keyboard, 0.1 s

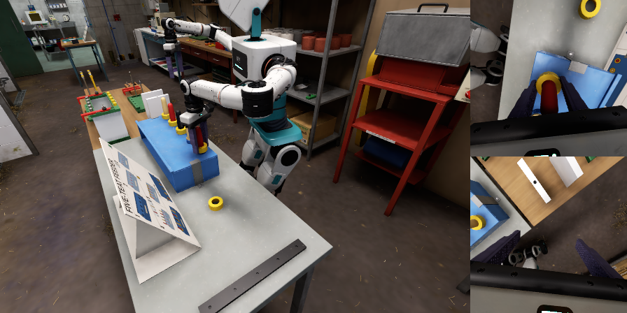R -368 367 1434, 0 100 0, 21 0 98, 128. L -166 513 814, 0 100 0, -53 0 -85, 52. Base. Camera 643, -3 57 82, 100 4 0

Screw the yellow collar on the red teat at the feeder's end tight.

L> x6
